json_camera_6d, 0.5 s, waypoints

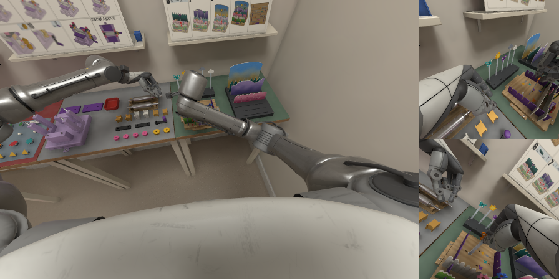R -94 -212 668, -4 29 96, -17 -94 28, 0, tips 18 46 133, 18 57 135, 7 49 68, -11 47 60. L -257 -228 693, 49 60 63, -23 79 -56, 3, tips 16 -37 134, 17 -65 136, 7 -47 80, -11 -43 71. Base. Camera 620, 0 -50 -86
{"right": {"position": [-0.094, -0.212, 0.668], "rotation": [-0.984, 0.153, -0.085, -0.171, -0.944, 0.283], "gripper": 0.000, "thumb": [0.018, 0.046, 0.133], "index": [0.018, 0.057, 0.135], "middle": [0.007, 0.049, 0.068], "ring": [-0.011, 0.047, 0.060]}, "left": {"position": [-0.257, -0.228, 0.693], "rotation": [0.837, -0.132, -0.531, -0.233, 0.793, -0.564], "gripper": 0.003, "thumb": [0.016, -0.037, 0.134], "index": [0.017, -0.065, 0.136], "middle": [0.007, -0.047, 0.080], "ring": [-0.011, -0.043, 0.071]}, "base": [0.000, 0.000, 0.000]}

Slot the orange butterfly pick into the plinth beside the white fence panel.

{"right": {"position": [-0.089, -0.175, 0.674], "rotation": [-0.985, 0.151, -0.089, -0.170, -0.949, 0.266], "gripper": 0.000, "thumb": [0.022, 0.084, 0.111], "index": [0.027, 0.015, 0.107], "middle": [0.007, 0.048, 0.068], "ring": [-0.011, 0.046, 0.060]}, "left": {"position": [-0.257, -0.228, 0.693], "rotation": [0.837, -0.132, -0.531, -0.233, 0.792, -0.564], "gripper": 0.003, "thumb": [0.016, -0.037, 0.134], "index": [0.017, -0.066, 0.135], "middle": [0.007, -0.046, 0.080], "ring": [-0.011, -0.044, 0.071]}, "base": [0.000, 0.000, 0.000]}
